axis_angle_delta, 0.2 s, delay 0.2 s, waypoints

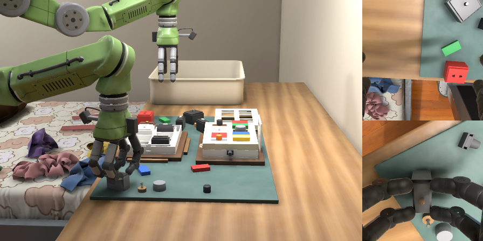R 402 -208 35, 0 0 -100, 44 90 0, 16, tips 18 -17 130, 18 15 130, -18 15 131, -18 -17 131. L 472 381 150, 0 0 -100, 0 -100 0, 126, tips 18 74 147, 18 -74 147, -18 -74 147, -18 74 147. Base. Camera 588 -1186 430, -5 96 -27, 100 5 -2

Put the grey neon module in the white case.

right position: 0.0 0.0 1.4; rotation: 0.09 0.02 -1.00 0.5; gripper: 0.2; thumb: 0.0 0.7 -0.4; index: 0.0 -1.2 -0.6; middle: 0.0 -1.3 -0.7; ring: 0.0 1.4 -0.7
left position: 0.0 0.0 0.0; rotation: -0.21 -0.98 -0.02 0.2
base: 0.0 0.0 0.0
